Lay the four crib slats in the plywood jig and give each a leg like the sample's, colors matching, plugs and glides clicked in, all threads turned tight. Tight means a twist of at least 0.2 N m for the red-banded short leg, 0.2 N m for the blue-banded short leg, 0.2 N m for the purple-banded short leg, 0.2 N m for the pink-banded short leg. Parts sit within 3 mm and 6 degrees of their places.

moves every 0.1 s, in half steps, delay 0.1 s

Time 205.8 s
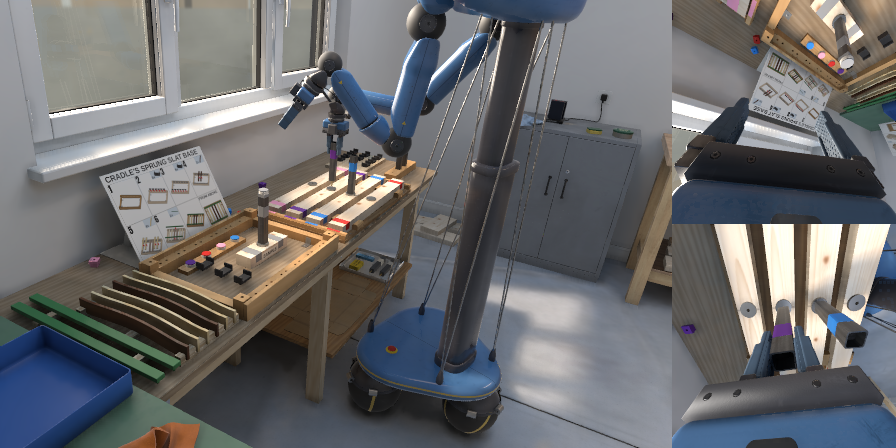C524 R507645751500600500593500464029e586586740 L464595659442582503495500400094e555603655

R500504500
R500510500
R500512500
R500512500
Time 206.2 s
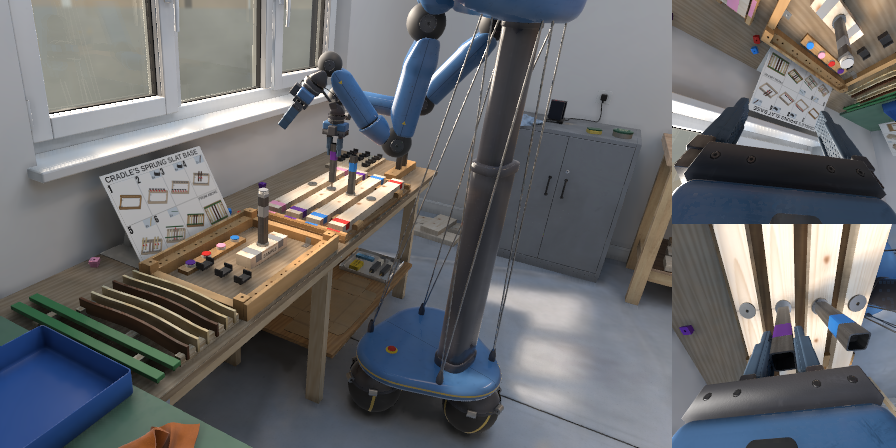C524 R507647751501600500593499464029e586586740 L464595659442582503495500400094e555603655

R500512500
R500512500
R500512500
R500510500
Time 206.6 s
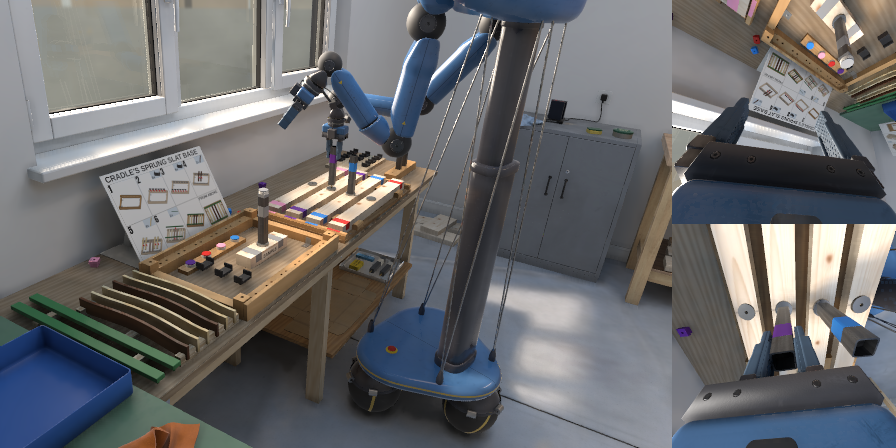C524 R507650751500600500593500464029e586586740 L464595659442582503495500400094e555603655

R500506500
hold
hold
hold
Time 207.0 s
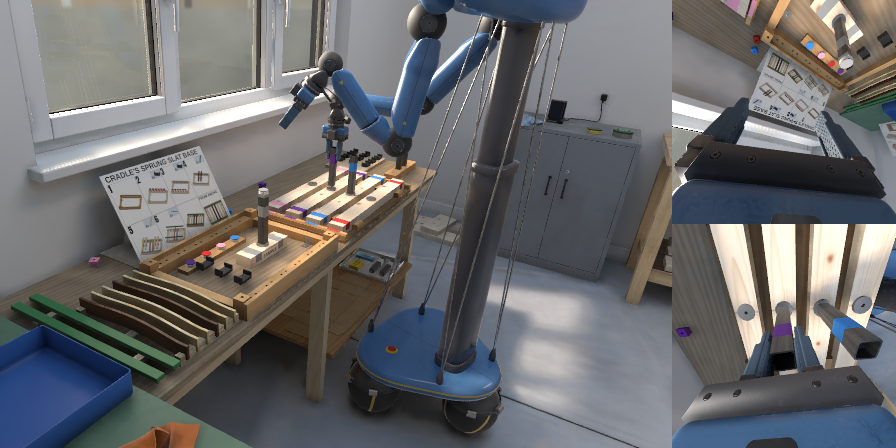C524 R507650751500600500593500464029e586585740 L464595659442582503495500400094e555603655

R500504500500546500500
R502506499500594500500
R502506499500612500500
R500506500500612500500
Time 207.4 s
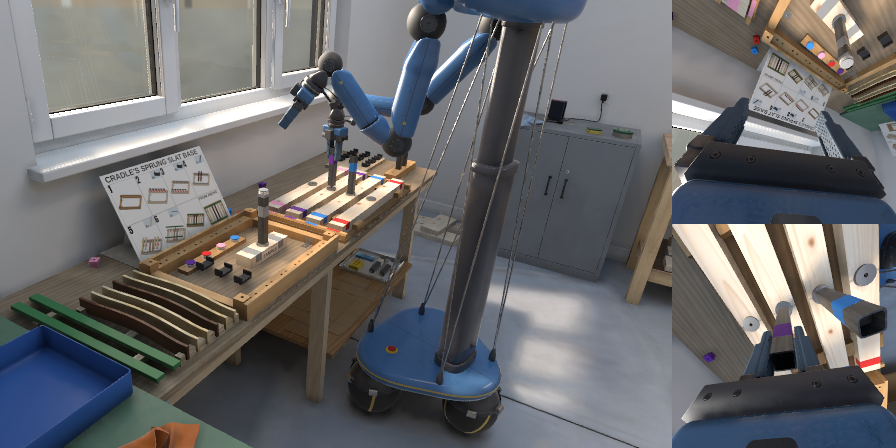C524 R507650751500600500568500427029e586586740 L464595659442582503495500400094e555603655

R500506500500612500500
R500506500500614500500
R500506500500614500500
R502506499500614500500
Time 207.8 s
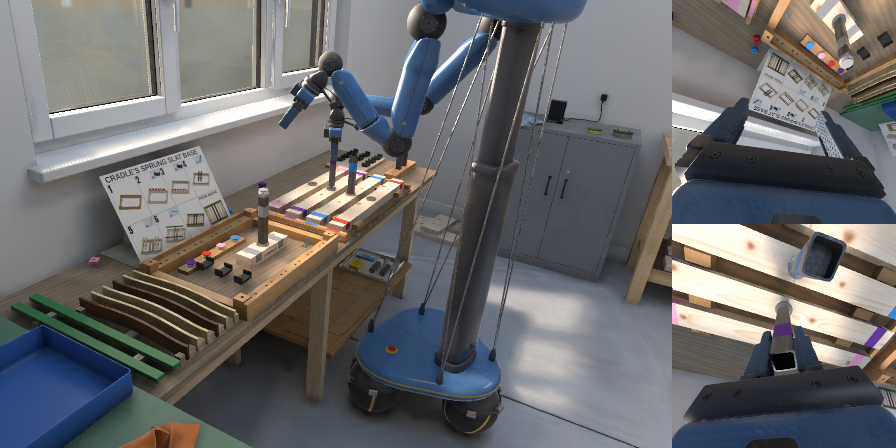C524 R507651751500600500489500401029e586585740 L464595659442582503495500400094e555603655

R502506499500614500500
R502506499500614500500
R502506499500612500500
R502506499500614500500
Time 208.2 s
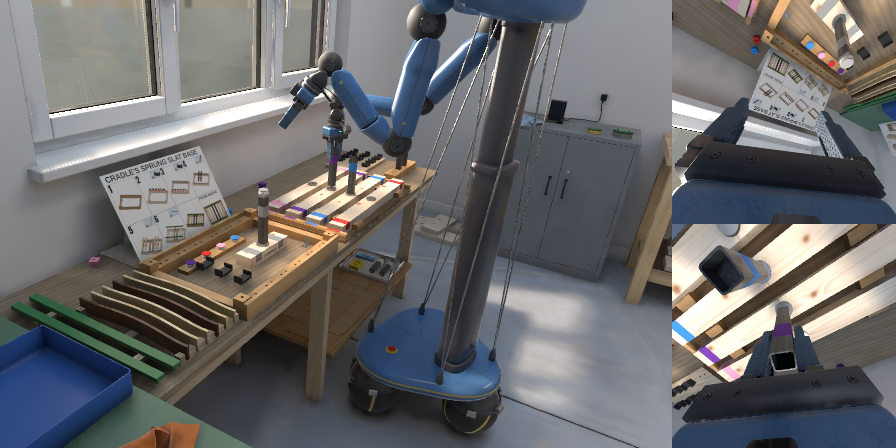C524 R507651751500600500418500443029e586586740 L464595659442582503495500400094e555603655

R502506499500614500500
R502506499500614500500
R502506499500614500500
R502506499500614500500
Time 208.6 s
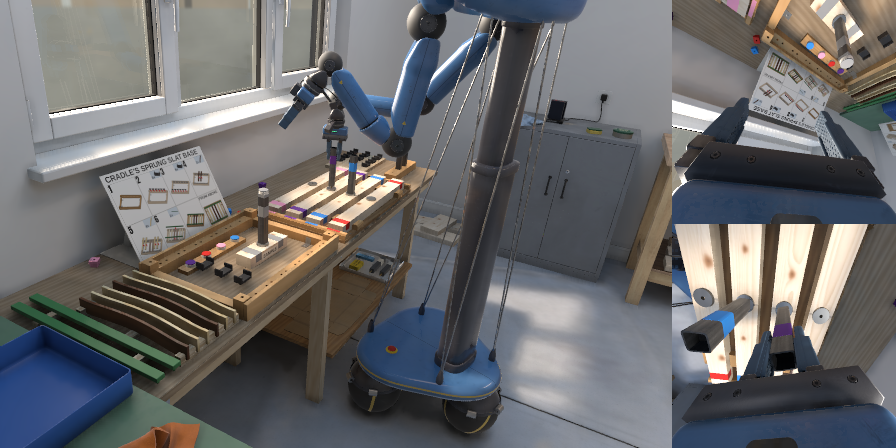C524 R507651751500600500401500514029e586586740 L464595659442582503495500400094e555603655

R502506499500612500500
R502506499500612500500
R502506499500614500500
R502506499500606500500
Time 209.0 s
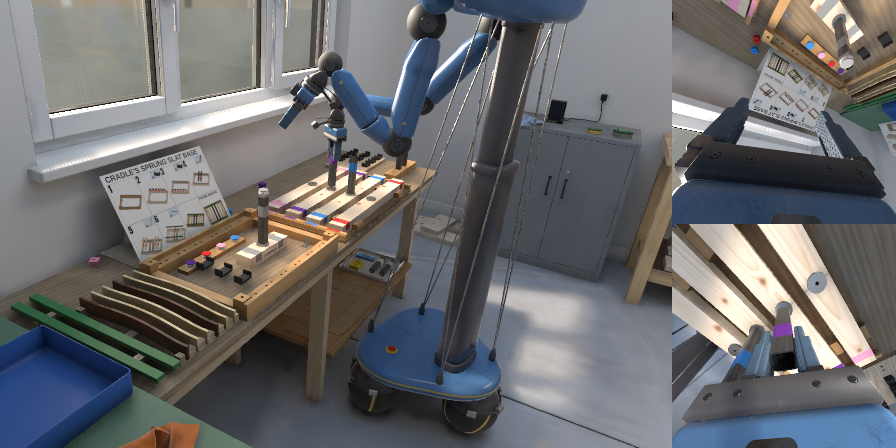C524 R507651751500600500455500589029e586586740 L464595659442582503495500400094e555603655

R502506499500566500500
R502506499500524500500
hold
hold
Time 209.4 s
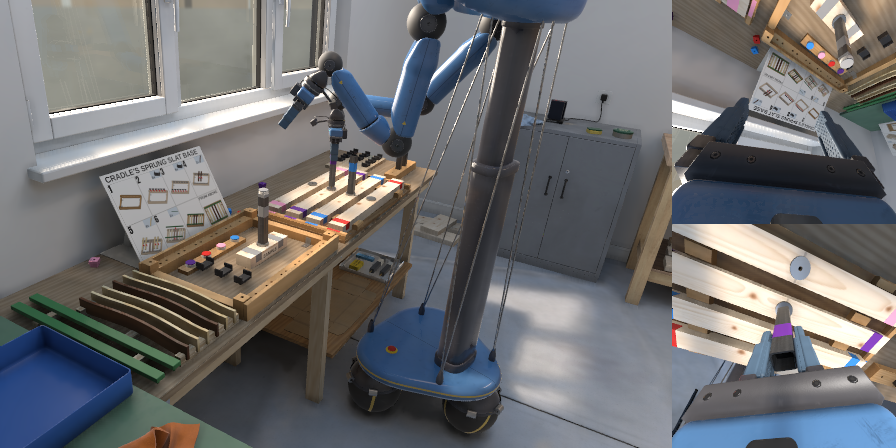C524 R507651751500600500494500600029e586586740 L464595659442582503495500400094e555603655

R502506499500500500514
hold
hold
hold
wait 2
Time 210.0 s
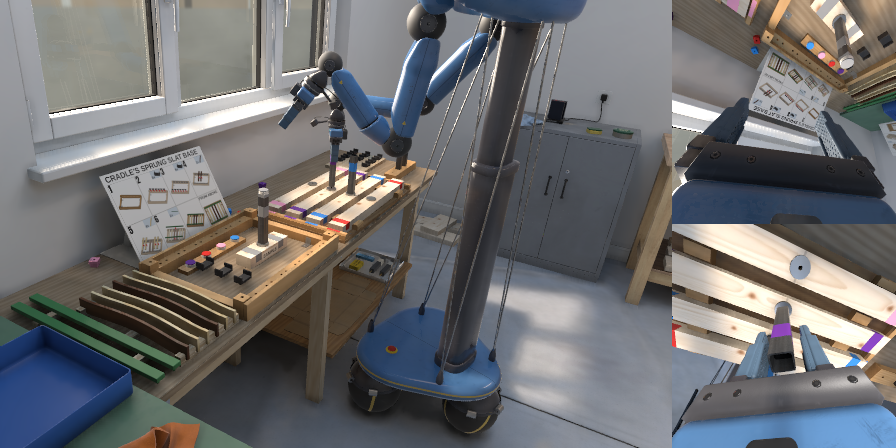C524 R507652751500600500494500600043e586586740 L464595659442582503495500400094e555603655

R502498499500492500500
R502500499500452500500
R500500500500410500500
R500500500500392500500
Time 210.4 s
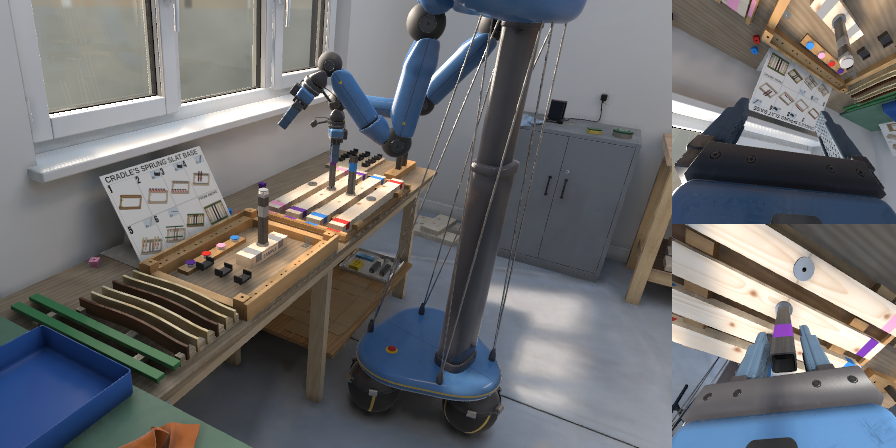C524 R507652751500600500478500598043e586586740 L464595659442582503495500400094e555603655

R500500500500390500500
R500500500500388500500
R500498500500388500500
R500498500500388500500
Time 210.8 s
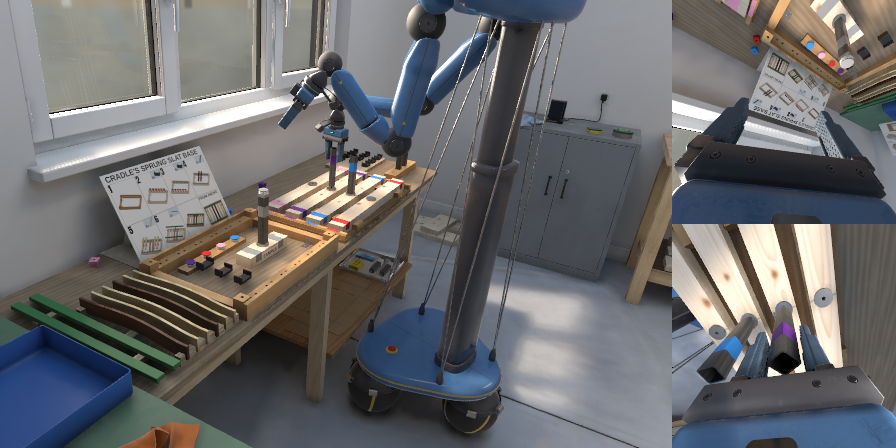C524 R507652751500600500413500549043e586586740 L464595659442582503495500400094e555603655

R501500502500388500500
R501500502500388500500
R500500500500388500500
R500500500500388500500
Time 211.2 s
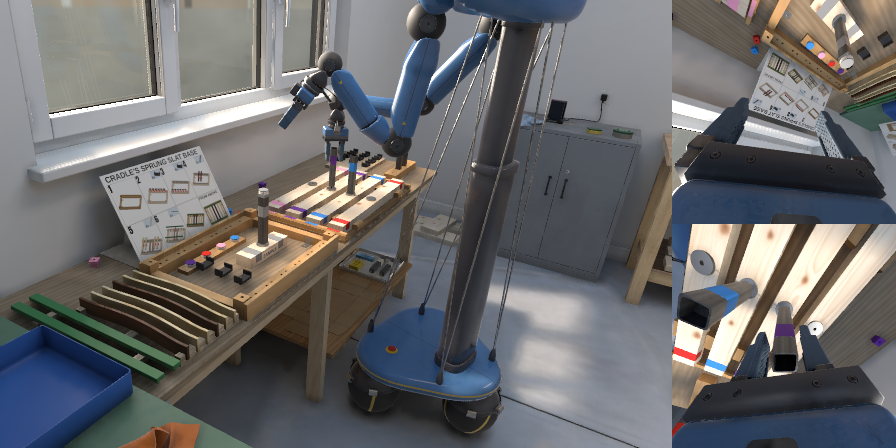C524 R507652751500600500406500466043e586586740 L464595659442582503495500400094e555603655

R502500499500388500500
R502498499500390500500
R500498500500388500500
R500500500500388500500
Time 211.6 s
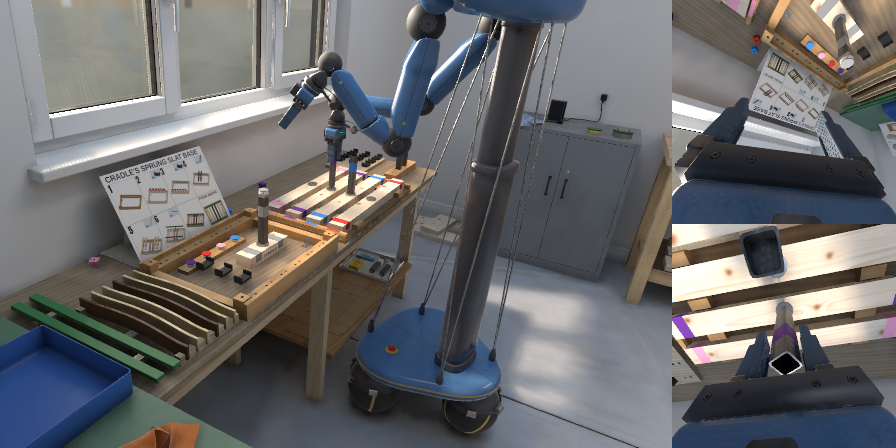C524 R507652751500600500464500407043e586586740 L464595659442582503495500400094e555603655

R500500500500390500500
R500500500500388500500
R500500500500388500500
R500500500500388500500
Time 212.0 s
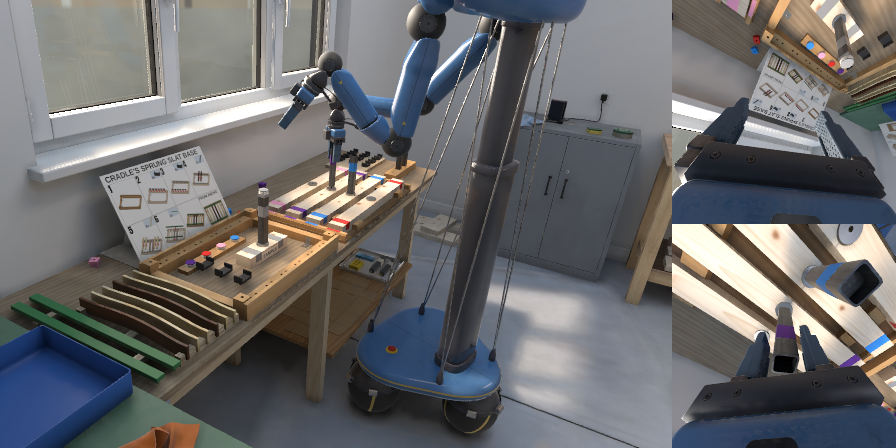C524 R507652751500600500547500412043e586586740 L464595659442582503495500400094e555603655

R500498500500388500500
R502498499500388500500
R502500499500396500500
R500500500500436500500
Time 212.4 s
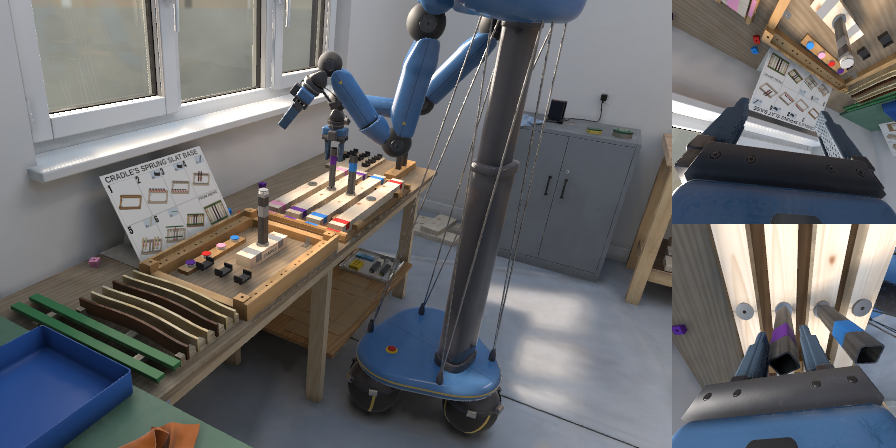C524 R507652751500600499595500467043e586586740 L464595659442582503495500400094e555603655

R500500500501478502500
hold
hold
hold
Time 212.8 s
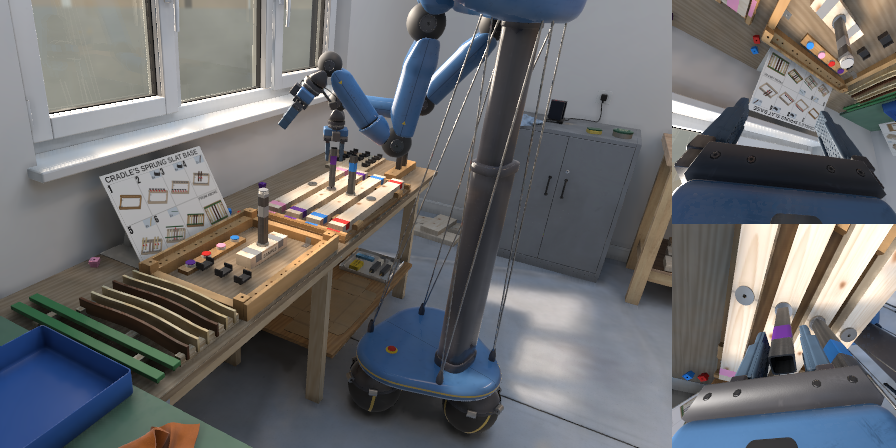C524 R507652751500600500600500507043e586586740 L464595659442582503495500400094e555603655

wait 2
R500498500500500500460
R500498500500500500460
R500500500500500500460
hold
R500500500500500500469
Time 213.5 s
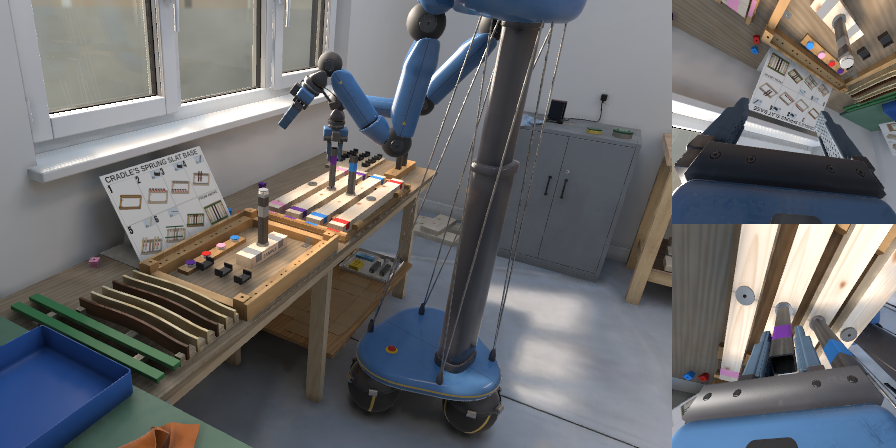C524 R507652751500600500600500506030e586586740 L464595659442582503495500400094e555603655

hold
R502500499500526500500
R502500499500572500500
R502500499500602500500
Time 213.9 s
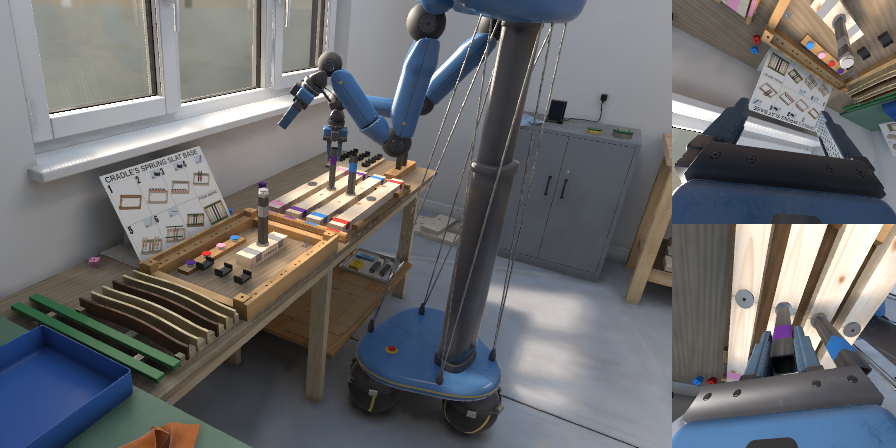C524 R507652751500600500600500490029e586586740 L464595659442582503495500400094e555603655

R500498500500610500500
R500498500500612500500
R500498500500612500500
R500498500500612500500
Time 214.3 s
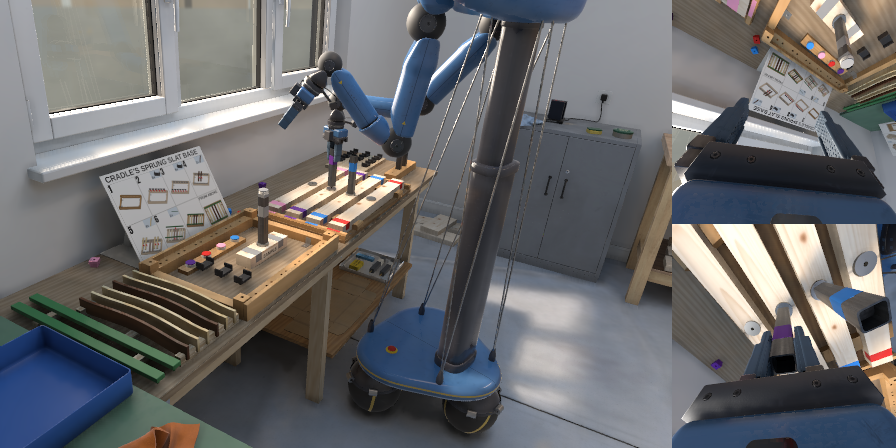C524 R507652751500600500568500426029e586586740 L464595659442582503495500400094e555603655

R500498500500612500500
R500498500500612500500
R500498500500612500500
R500496500500612500500
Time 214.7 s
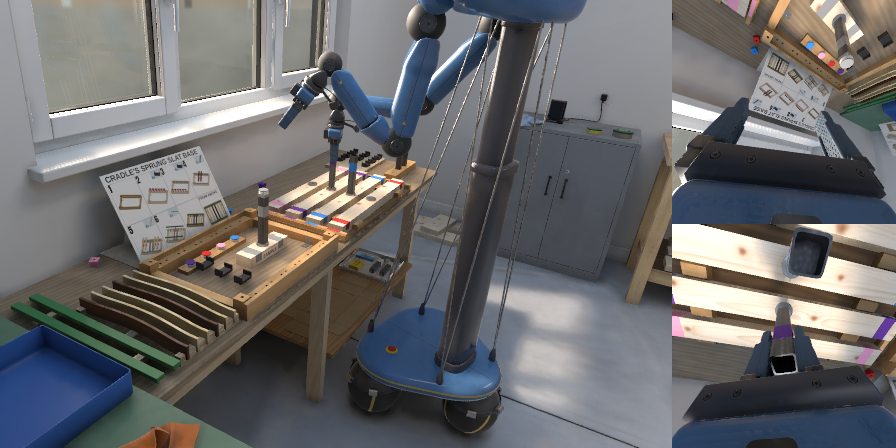C524 R507652751500600500478500402029e586586740 L464595659442582503495500400094e555603655

R500496500500612500500
R501496502500612500500
R501496502500612500500
R500496500500612500500
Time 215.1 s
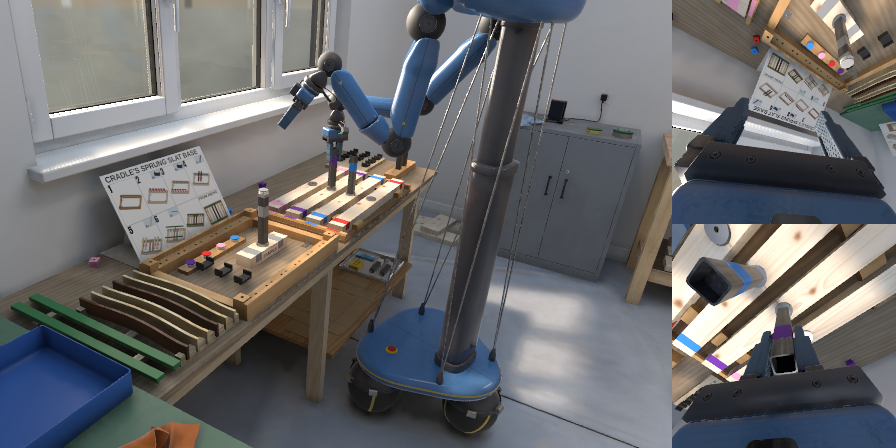C524 R507652751500600500412500453029e586586740 L464595659442582503495500400094e555603655

R500496500500614500500
R500496500500612500500
R500496500500612500500
R500494500501612502500
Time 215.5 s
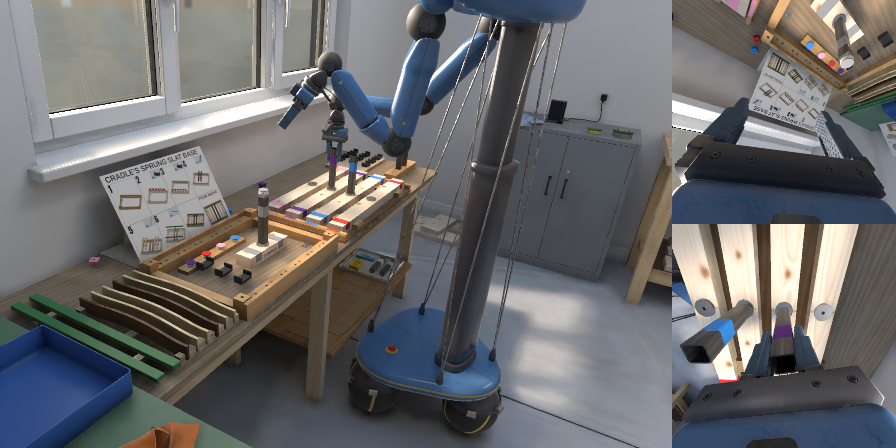C524 R507652751500600500407500536029e586586740 L464595659442582503495500400094e555603655

R502494499501612502500
R502494499500612500500
R499494498500612500500
R499494498500588500514
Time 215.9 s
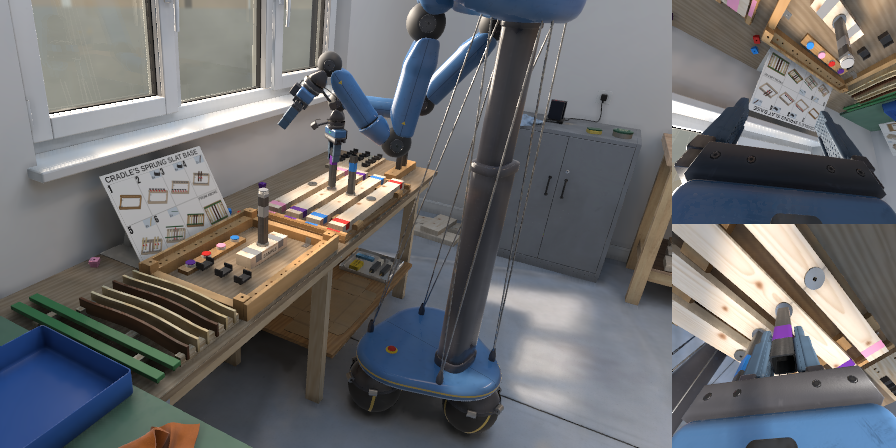C524 R507652751500600500466500594029e586586740 L464595659442582503495500400094e555603655

R502494499500542500500
R502494499
hold
hold
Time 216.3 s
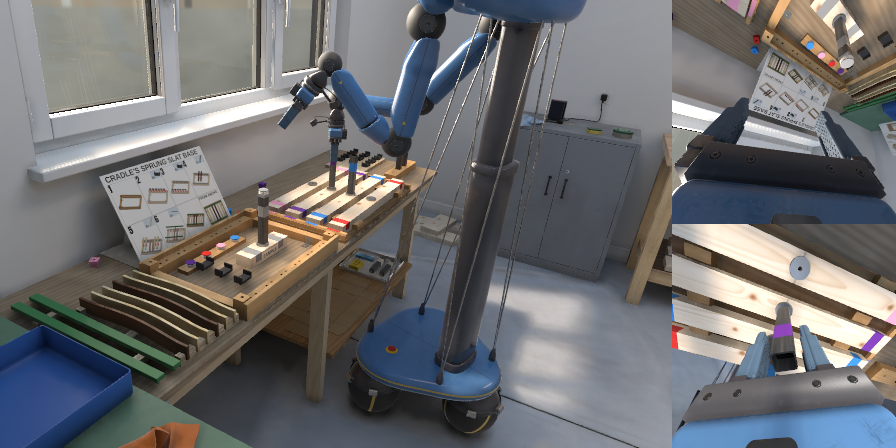C524 R507651751500600500495500600043e586586740 L464595659442582503495500400094e555603655

hold
R500502500500474500500
R500500500500428500500
R502500499500398500500
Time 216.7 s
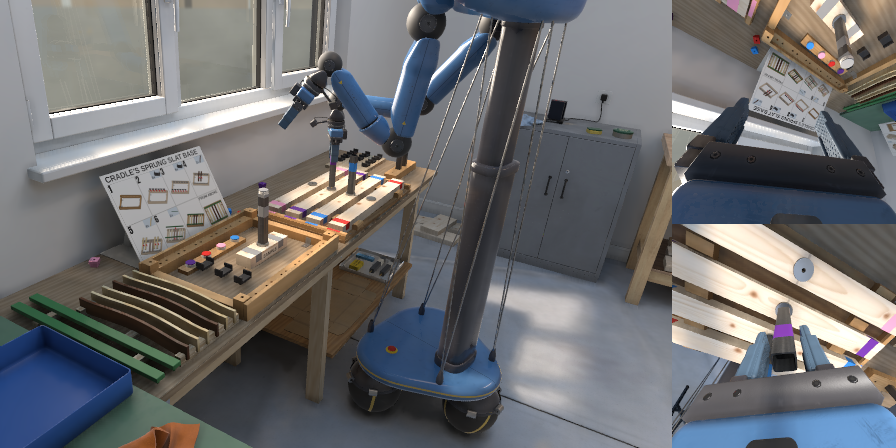C524 R507651751500600500479500598043e586586740 L464595659442582503495500400094e555603655

R503500501500390500500
R500500500500390500500
R500498500500388500500
R500498500500388500500
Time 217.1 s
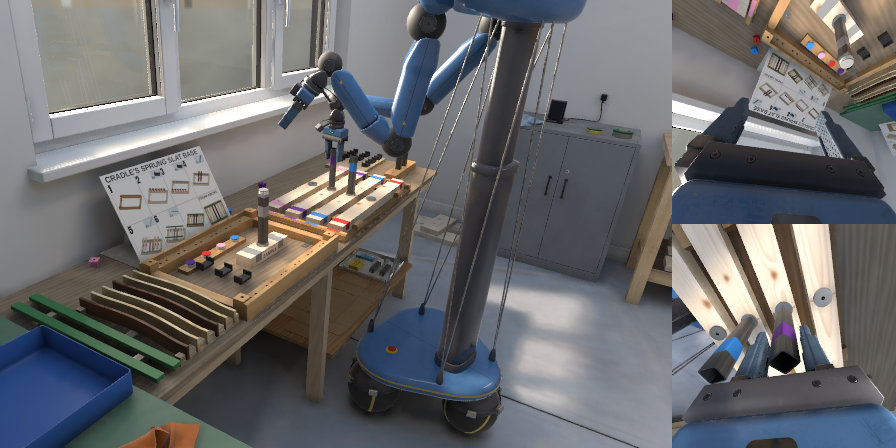C524 R507651751500600500414500550043e586586740 L464595659442582503495500400094e555603655

R500500500500388500500
R500500500500388500500
R500498500500388500500
R500498500500388500500
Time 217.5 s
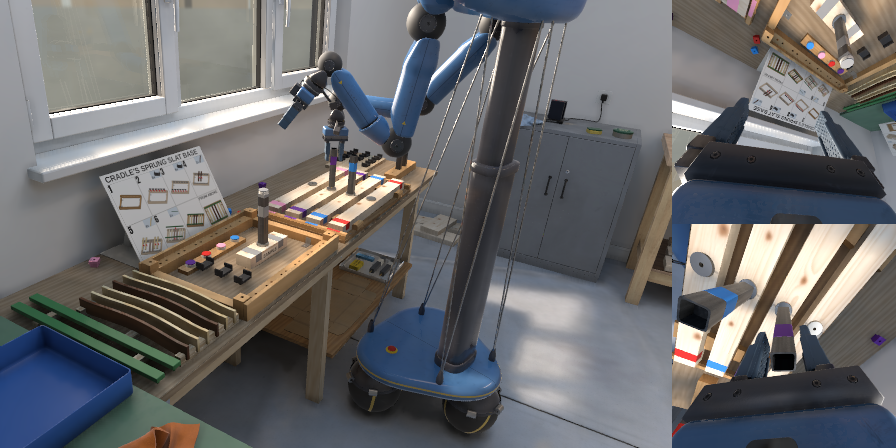C524 R507652751500600500403500478043e586586740 L464595659442582503495500400094e555603655

R500500500500388500500
R500500500500388500500
R500500500500388500500
R502500499500388500500
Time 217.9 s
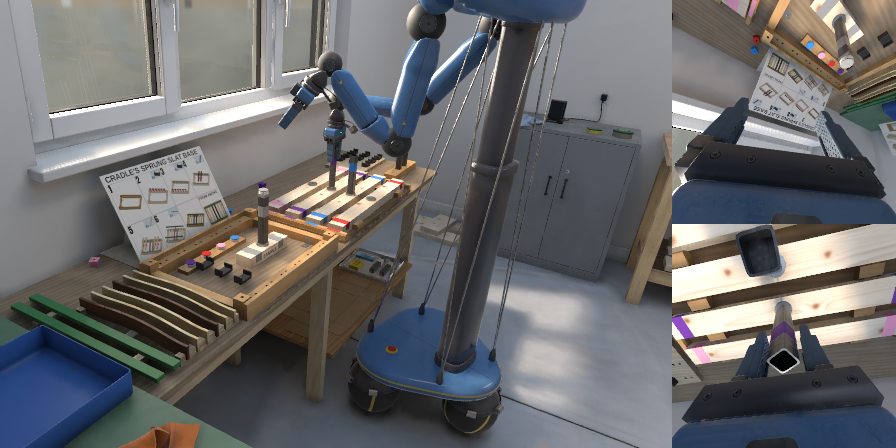C524 R507651751500600500463500407043e586586740 L464595659442582503495500400094e555603655

R502498499500388500500
R501498502502388499500
R500500500500388500500
R500500500500388500500
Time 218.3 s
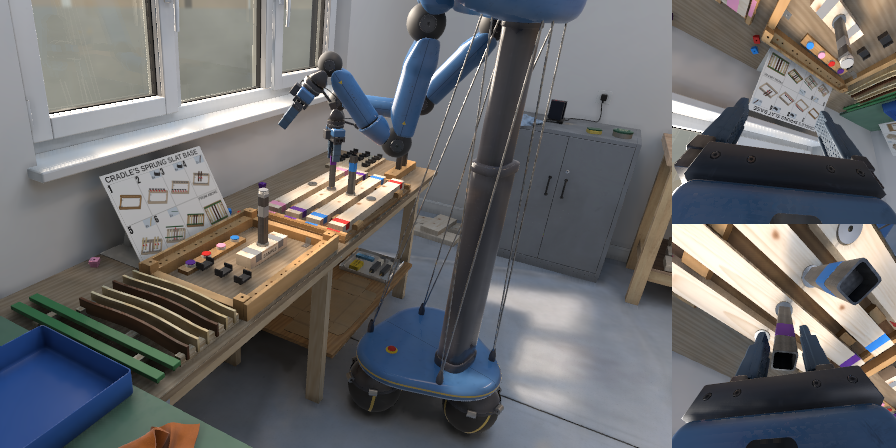C524 R507651751500600500546500411043e586586740 L464595659442582503495500400094e555603655

R500500500500390500500
R500500500500388500500
R502500499500388500500
R502498499500414500500
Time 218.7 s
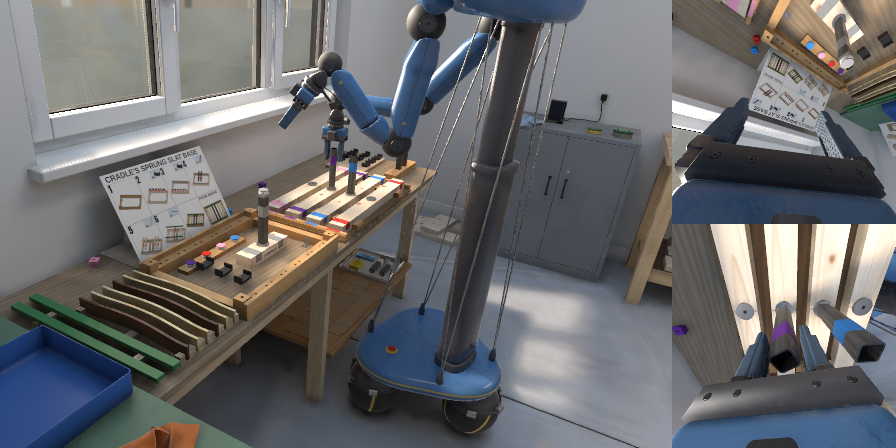C524 R507652751500600500594500467043e586585740 L464595659442582503495500400094e555603655

R500498500500460500500
hold
hold
hold
hold
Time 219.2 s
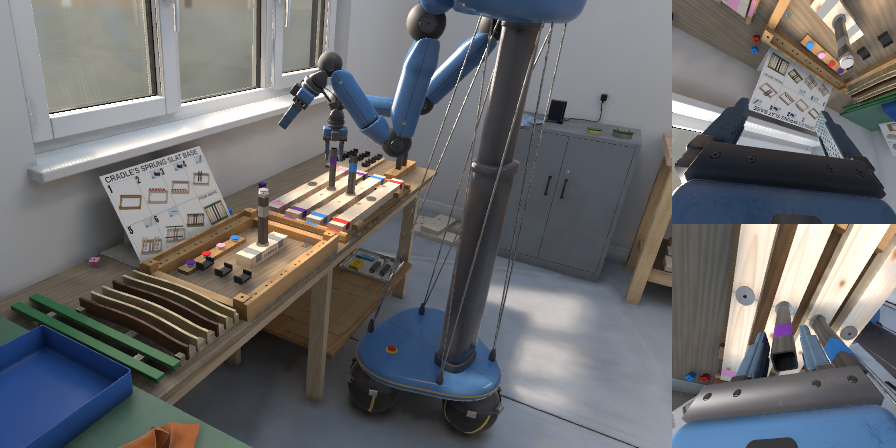C524 R507651751500600500600500505043e586585740 L464595659442582503495500400094e555603655

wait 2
R502500499500500500460
R502500499500500500460
R500500500500500500460
hold
R500500500500500500470
hold
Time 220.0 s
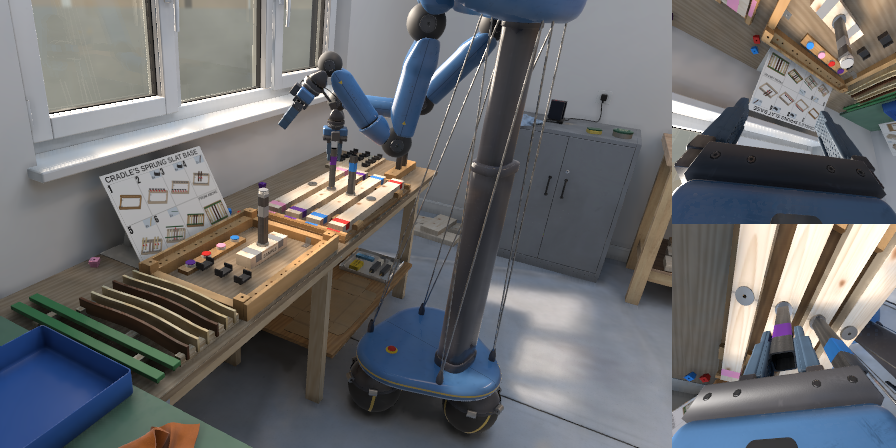C524 R507651751500600500600500505030e586585740 L464595659442582503495500400094e555603655

R500500500500524500500
R500500500500570500500
R500500500500602500500
R500500500500610500500
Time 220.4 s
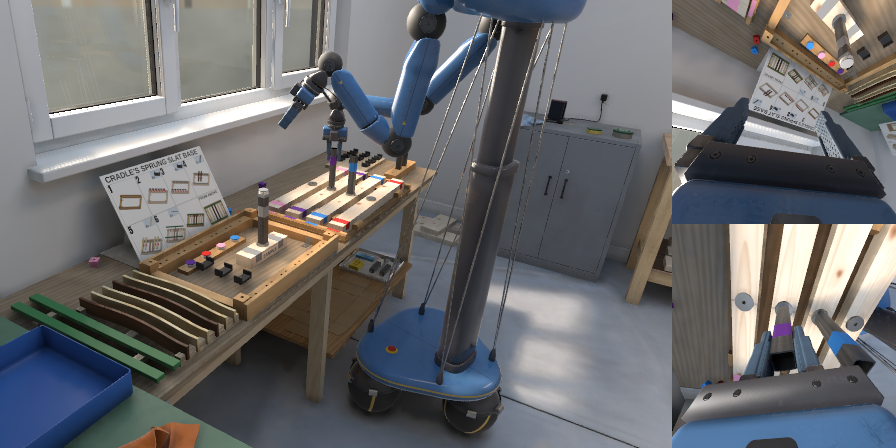C524 R507651751500600500598500480029e586586740 L464595659442582503495500400094e555603655

R500500500500612500500
R501500502500612500500
R501500502500612500500
R500500500500612500500
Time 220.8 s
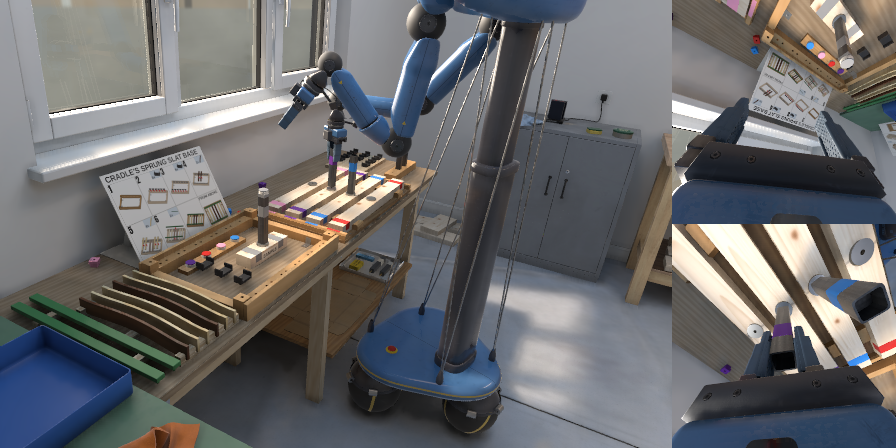C524 R507652751500600500559500419029e586586740 L464595659442582503495500400094e555603655

R500500500500612500500
R502500499500612500500
R502500499500612500500
R502500499500612500500
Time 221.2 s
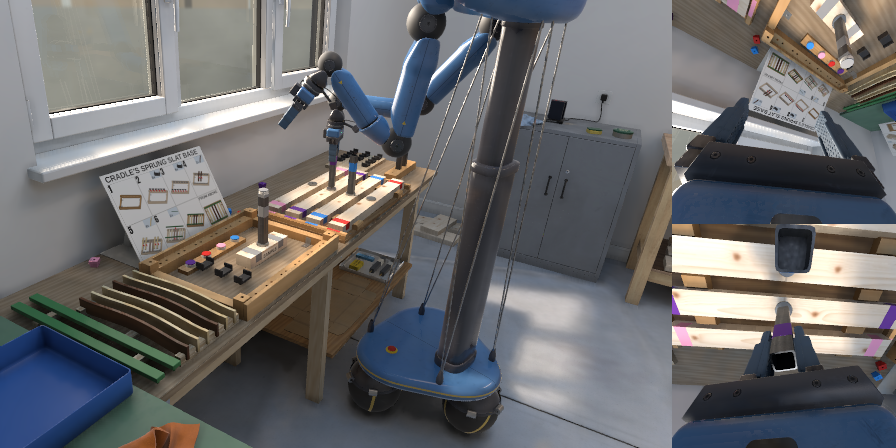C524 R507652751500600500467500406029e586586740 L464595659442582503495500400094e555603655

R502500499500612500500
R502500499500612500500
R502500499500612500500
R502500499500612500500
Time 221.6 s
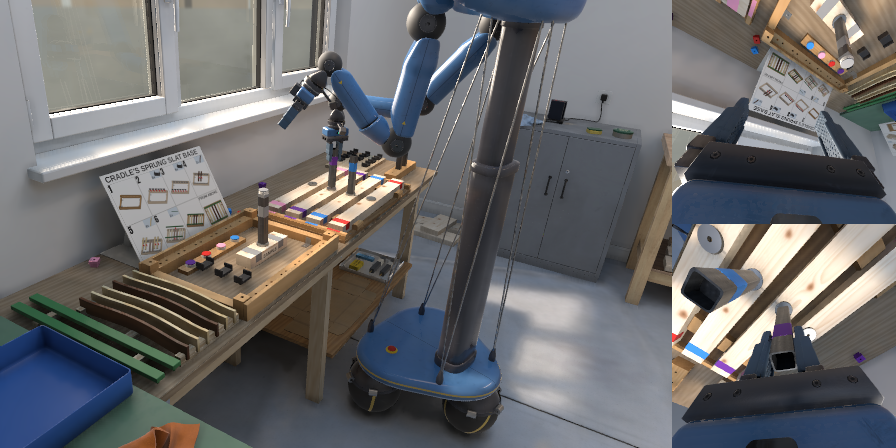C524 R507652751500600500407500463029e586586740 L464595659442582503495500400094e555603655

R500500500500612500500
R500500500500612500500
R502500499500612500500
R500500500500612500500
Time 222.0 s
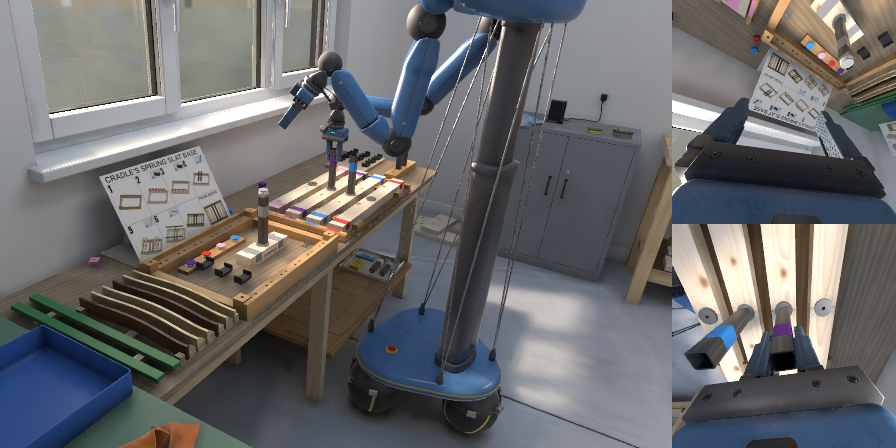C524 R507652751500600500407500537029e586586740 L464595659442582503495500400094e555603655

R500500500500612500500
R500500500500612500500
R500500500500586500514
R500500500500540500500
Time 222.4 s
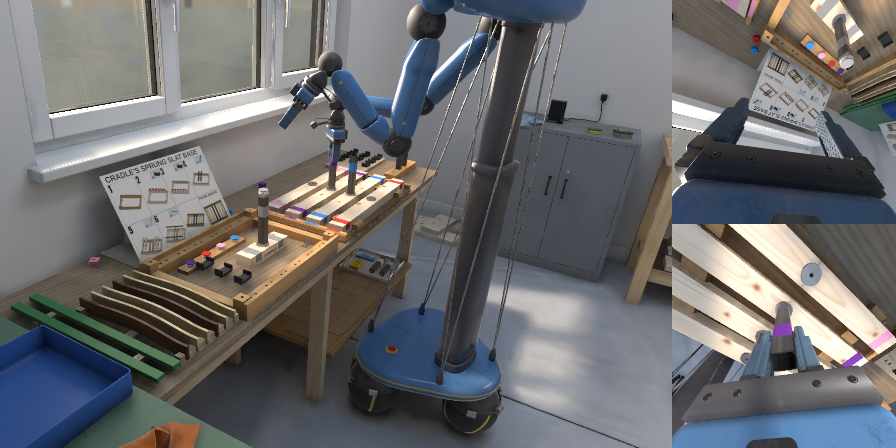C524 R507652751500600500477500597029e586586740 L464595659442582503495500400094e555603655

R500500500500510500500
hold
hold
hold
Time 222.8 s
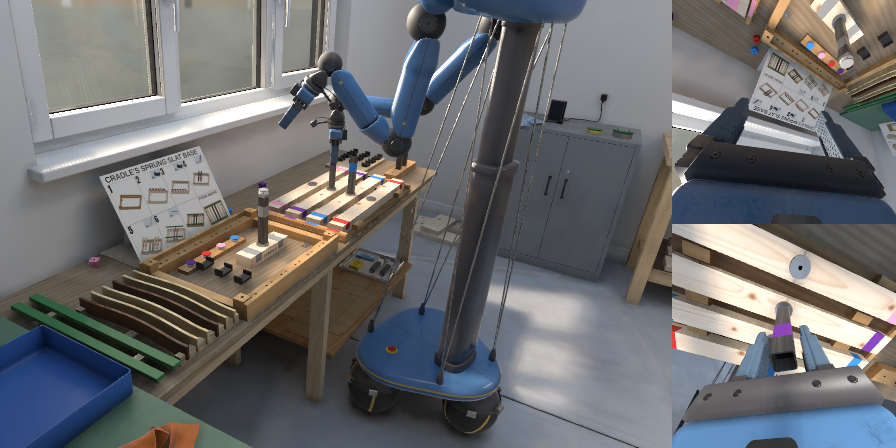C524 R507652751500600500495500600043e586586740 L464595659442582503495500400094e555603655

R500498500500474500500
R500498500500428500500
R500500500500398500500
R502500499500390500500
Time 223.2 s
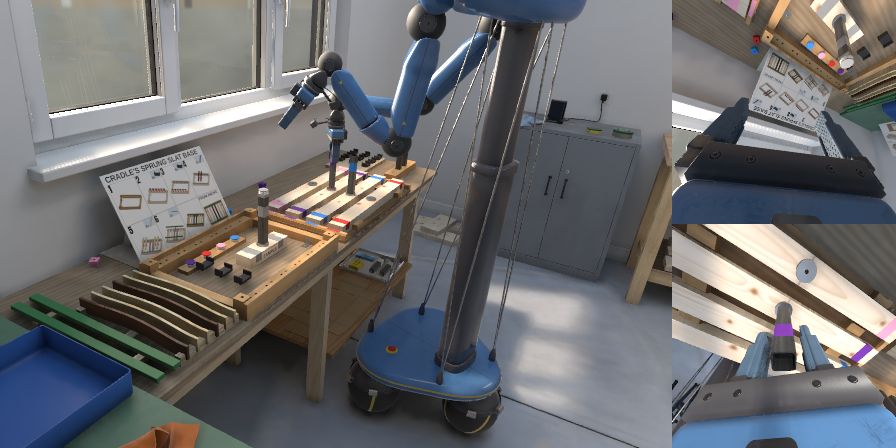C524 R507652751500600500479500598043e586586740 L464595659442582503495500400094e555603655

R503500501500390500500
R500500500500388500500
R500500500500388500500
R500498500500388500500
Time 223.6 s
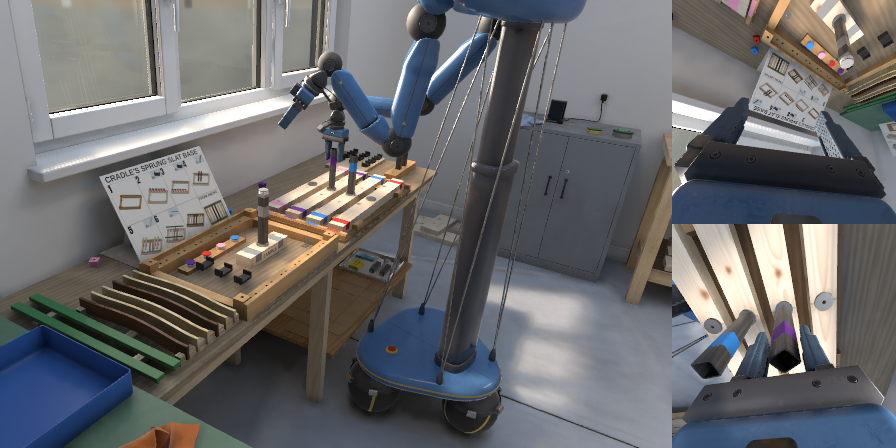C524 R507652751500600500408500540043e586586740 L464595659442582503495500400094e555603655

R500498500500388500500
R500500500500388500500
R500500500500388500500
R500500500500388500500
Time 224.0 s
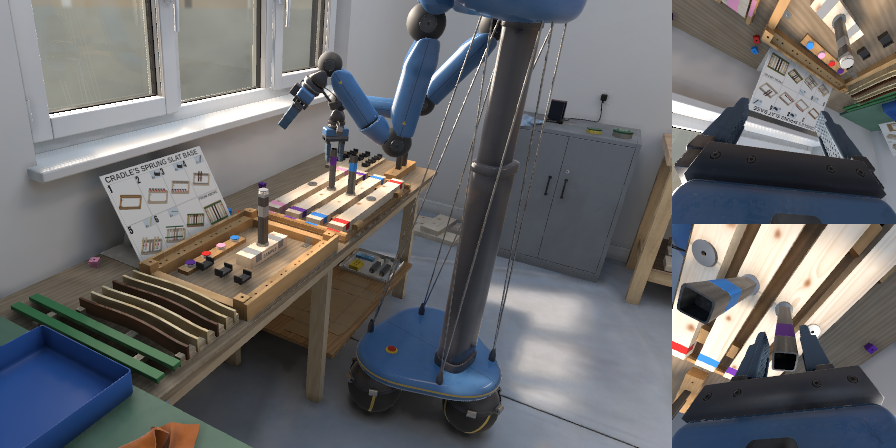C524 R507652751500600500410500457043e586586740 L464595659442582503495500400094e555603655

R500498500500388500500
R500498500500388500500
R500500500500390500500
R502500499502390499500
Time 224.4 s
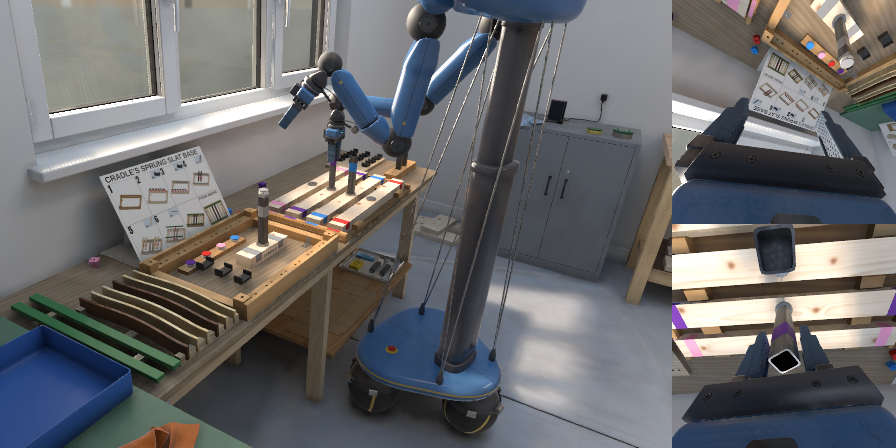C524 R507652751500600500464500407043e586586740 L464595659442582503495500400094e555603655

R502500499502388499500
R500500500500388500500
R500500500500388500500
R501500502500388500500
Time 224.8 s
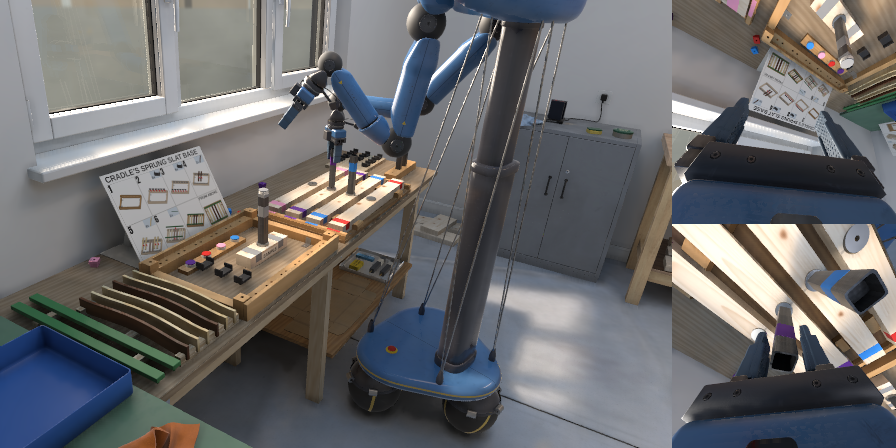C524 R507652751500600500555500417043e586586740 L464595659442582503495500400094e555603655

R502500499500388500500
R502498499500388500500
R500498500500414500500
R500500500500460500500
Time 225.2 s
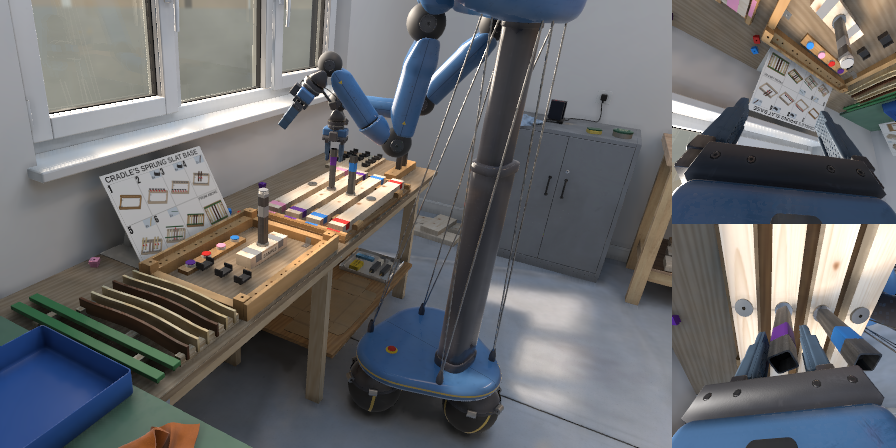C524 R507652751500600500599500487043e586586740 L464595659442582503495500400094e555603655

R500500500500490500500
hold
hold
hold
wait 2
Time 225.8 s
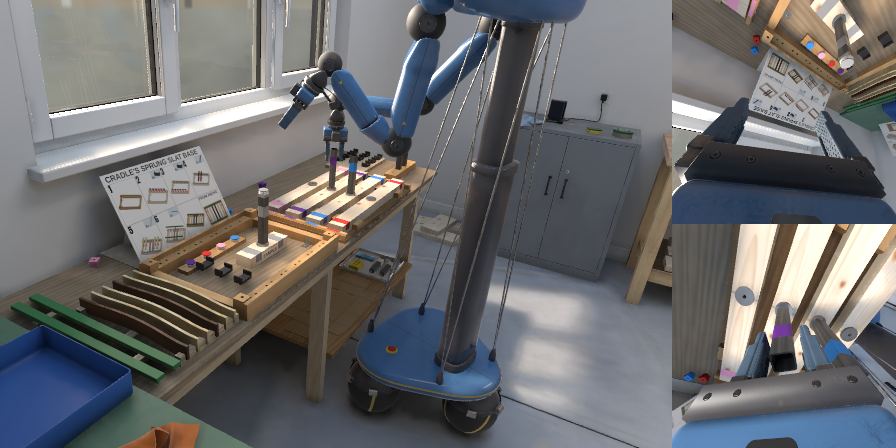C524 R507652751500600500600500505043e586586740 L464595659442582503495500400094e555603655

R500500500500500500460
R500500500500500500460
R500498500500500500460
hold
R500500500500500500460
hold
R502500499500526500500
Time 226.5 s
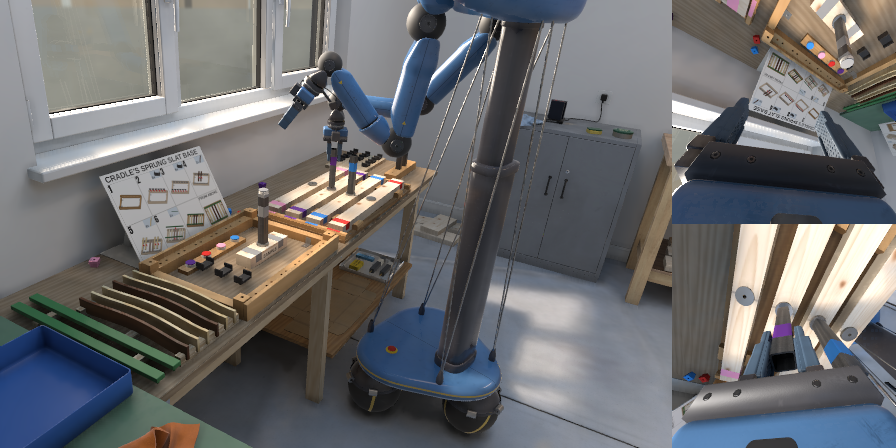C524 R507652751500600500600500505029e586586740 L464595659442582503495500400094e555603655

R502500499500572500500
R502500499500602500500
R500500500500610500500
R500500500500610500500
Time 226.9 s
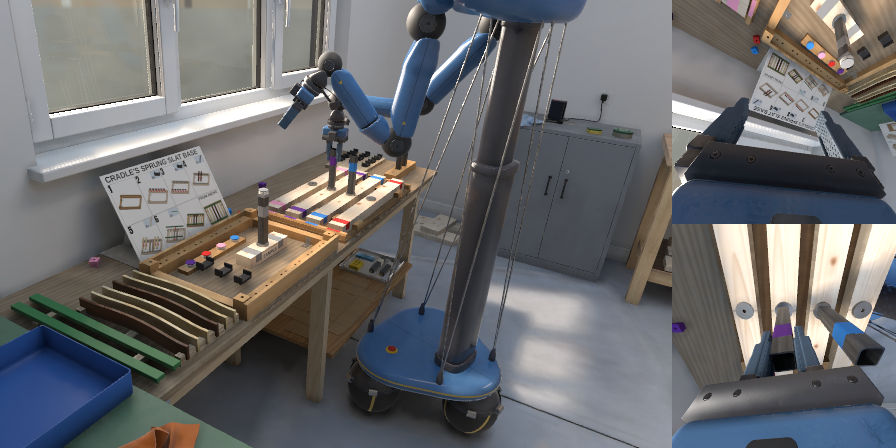C524 R507652751500600500595500470029e586586740 L464595659442582503495500400094e555603655

R500500500500612500500
R500500500500612500500
R500500500500612500500
R500500500500612500500
